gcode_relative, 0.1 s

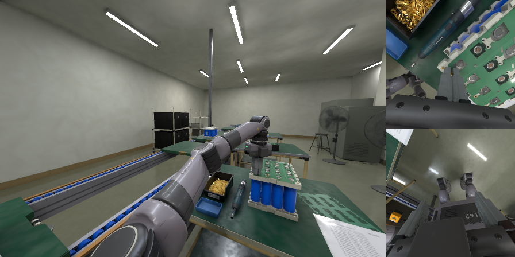R 341 20 359, 0 0 -100, 0 -100 0, 94. L 508 519 164, -1 0 -100, 98 -19 -1, 4. Camera 86 88 407, 30 95 -11, 95 -30 0

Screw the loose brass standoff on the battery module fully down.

T2 G91 G1 X0.0 Y0.0 Z0.0 A-0.2 B0.2 C-11.5 S0.3
